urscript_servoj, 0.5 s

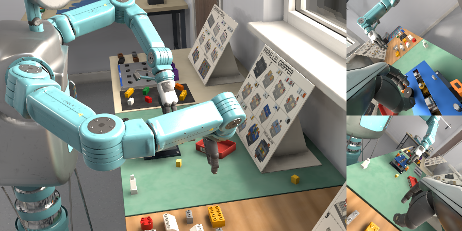R joints 82 58 -69 78 115 -81 -73, 524 -319 134, 0 0 -100, 2 100 0, 18, tips 15 24 124, 15 70 126, 6 43 74. L joints 114 31 -124 108 106 -22 -17, 459 34 93, 1 -5 -100, -16 99 -5, 30, tips 16 -25 124, 24 -70 126, 6 -70 125. Torso joints 232. Base. Camera 305 -1354 773, 11 90 -42, 99 -15 -6
servoj([1.4387, 1.0176, -1.2095, 1.3659, 2.0033, -1.4123, -1.2750]) # right
rq_move(207) # right
set_thumb([0.015, 0.024, 0.124]) # right
set_index([0.015, 0.070, 0.126]) # right
set_middle([0.006, 0.043, 0.074]) # right
servoj([1.9932, 0.5380, -2.1595, 1.8866, 1.8430, -0.3849, -0.3050]) # left
rq_move(176) # left
set_thumb([0.016, -0.025, 0.124]) # left
set_index([0.024, -0.070, 0.126]) # left
set_middle([0.006, -0.070, 0.125]) # left
set_torso([0.232])
set_base([0.000, 0.000, 0.0000])

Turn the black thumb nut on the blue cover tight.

servoj([1.4394, 1.0187, -1.2090, 1.3672, 2.0034, -1.4126, -1.2745]) # right
set_thumb([0.015, 0.023, 0.124]) # right
set_middle([0.006, 0.044, 0.074]) # right
servoj([1.9973, 0.5545, -2.1532, 2.0420, 1.0118, -0.4742, 0.7645]) # left
set_base([0.000, 0.000, 0.0003])
